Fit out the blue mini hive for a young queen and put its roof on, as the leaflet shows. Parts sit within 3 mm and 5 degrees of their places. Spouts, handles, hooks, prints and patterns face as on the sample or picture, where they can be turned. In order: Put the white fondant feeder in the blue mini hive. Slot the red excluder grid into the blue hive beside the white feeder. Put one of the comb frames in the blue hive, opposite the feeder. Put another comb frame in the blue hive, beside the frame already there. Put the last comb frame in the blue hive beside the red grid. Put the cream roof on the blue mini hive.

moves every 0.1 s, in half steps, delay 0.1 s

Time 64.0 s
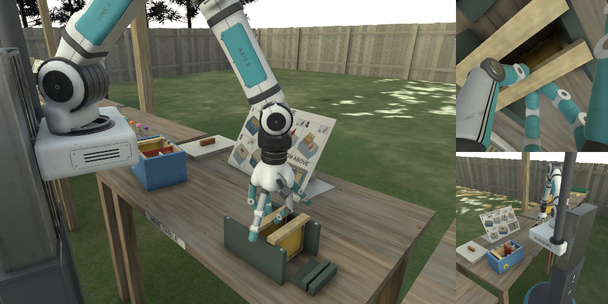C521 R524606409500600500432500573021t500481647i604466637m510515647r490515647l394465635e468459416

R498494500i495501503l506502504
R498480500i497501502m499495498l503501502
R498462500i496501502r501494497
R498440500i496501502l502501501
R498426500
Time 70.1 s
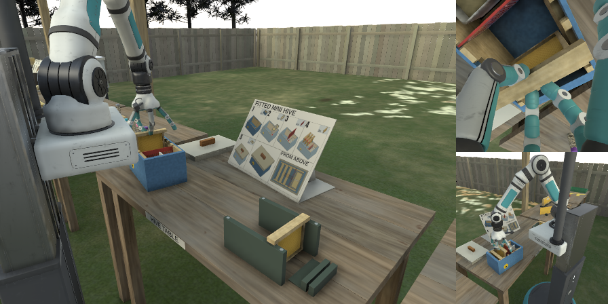C521 R419593536502600499447502585021t500481647i593470643m511515647r489515647l404469642e414451472

R498530496
R500512496
R500502498
R500498498
hold
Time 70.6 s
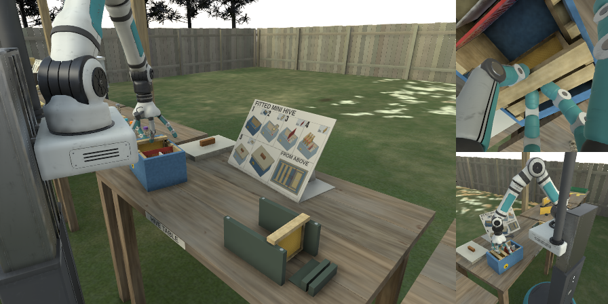C521 R419597536502600499447501585021t500481647i593470643m511515647r489515647l404469642e414453475

hold
R500500498
R500504498500500498500
R500506498
R498508498
R498508498
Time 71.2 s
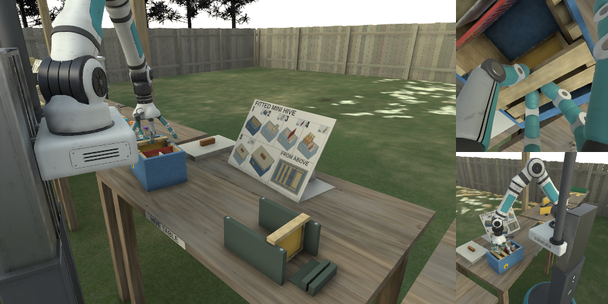C521 R419599536502600499447502585021t500481647i593470643m511515647r489515647l404469642e414454476

R500508498t500507497m500497499r500495498
R500506496t500502499m500499500r500498499
R500502496t500499500m501500500r500501500
Rm501501500
Rr499501500
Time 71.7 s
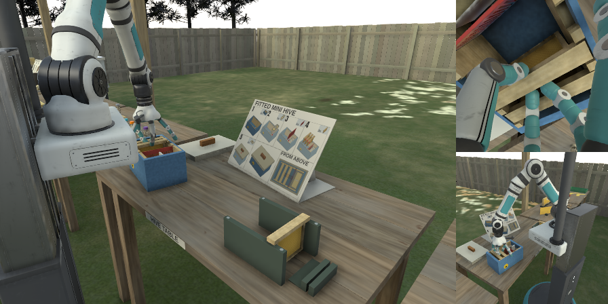C521 R419601536502600499447502585024t500479648i593470643m511516647r489516647l404469642e414454477

R500496498t500499500m501501500
R500494496t500498500m502502500r498502500
R500488496t500498499
R500486498i506498496m501501500l494498496
R500490498t500500499i513496492l489496492
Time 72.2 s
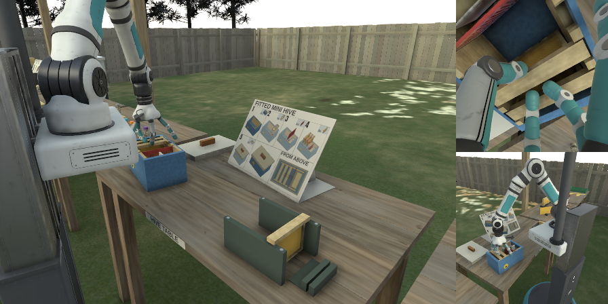C521 R419599535502600499447502585029t500478647i594470643m513518647r488518647l404469642e414453476

Ri514495490l489496492
Rt500501500i512496491r500500499l489496491
Ri505498495l492498494
R500496498
R500480498i503499498l497499497
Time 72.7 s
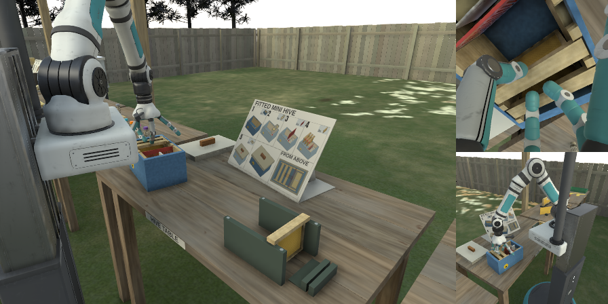C521 R419598535502600499447502585028t500478647i607465635m513518647r488518646l389464631e414453475

R503462494t500498500m501501500r499501500
R518452476t500495500i504499497m503504500r497504500
R536452453i505498496
R554468433500498500500
R563484421
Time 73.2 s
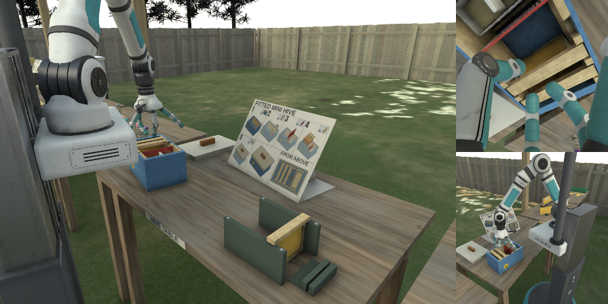C521 R426588527502600500447501585037t500474647i611464631m516521647r485521646l388463629e416446463

R570496416500496500500
R572500414
R572500412498496500500
R570500412498496500500
R570500412
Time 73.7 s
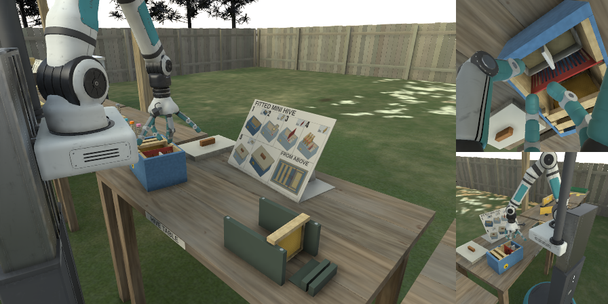C521 R445588504501600500444501583038t500474647i613463629m516522647r485522646l387463629e422442450

R572500412500496500500
R572500410
R572500410498496498500
R572502412498496498500
R574502412498496500500
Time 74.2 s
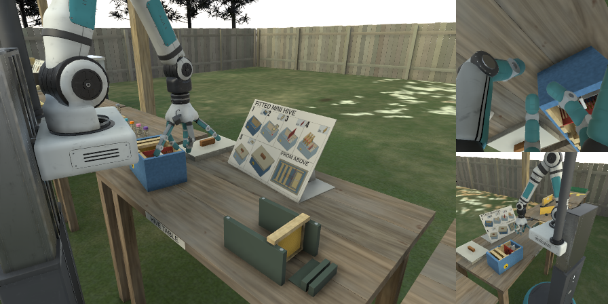C521 R465588481501600500441500581038t500474647i613463629m516522647r485522646l387463629e426440440

R574500412498496500500
R574500412500496498500
R572500412500496498500
R572500410
R574500410498496500500
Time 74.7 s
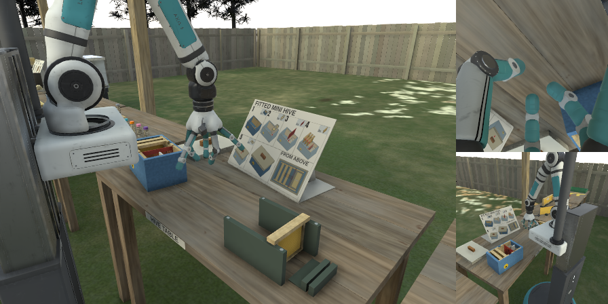C521 R484588457501600501438500579038t500474647i613463629m516522647r485522646l387463629e434440434

R574502412498496500500
R574502412498496498500
R574500412498496498500
R574500412498496500500
R574500412498496500500
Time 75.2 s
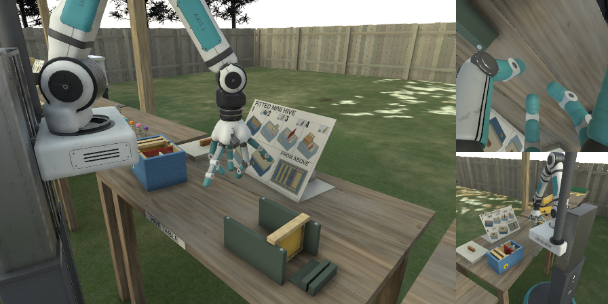C521 R504589434500600501435499576038t500474647i613463629m516522647r485522646l387463629e445444427

R574500410498496500500
R574500412498496500500
R572502412
R570504414500496498500
R566508420
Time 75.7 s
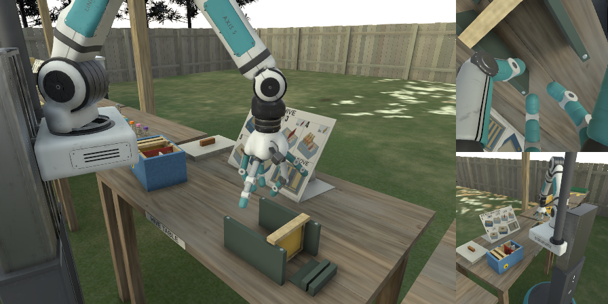C521 R524590410500600501432499574038t500474647i613463629m516522647r485522646l387463629e458451418

R557516429
R539522451
R518524474
R505514490
R498504498
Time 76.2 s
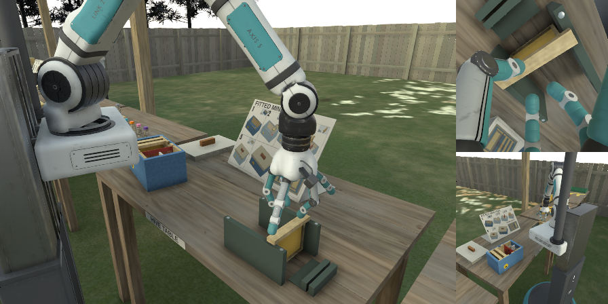C521 R534595399500600501432499573038t500474647i613463629m516522647r485522646l387463629e466457412

hold
R498498502
hold
hold
hold
R496498502
